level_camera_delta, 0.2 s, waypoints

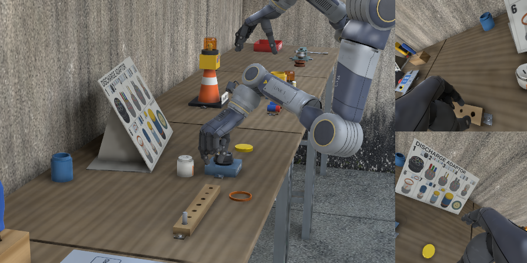R 181 303 1983, 0 100 0, -90 0 43, 96, tips 15 -12 123, 21 106 124, 4 106 125, -13 107 122, -28 104 102. L 50 541 1636, -1 100 0, 91 1 41, 10, tips 15 -29 124, 15 -65 125, 6 -44 74, -10 -40 66, -22 -39 59. Base. Camera 1494, 0 27 96, 100 -1 0

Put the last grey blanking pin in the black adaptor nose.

R500500501500500500500 L461500363500500500499t500500500i500500500m500500500r500500499l501500499 B500500500
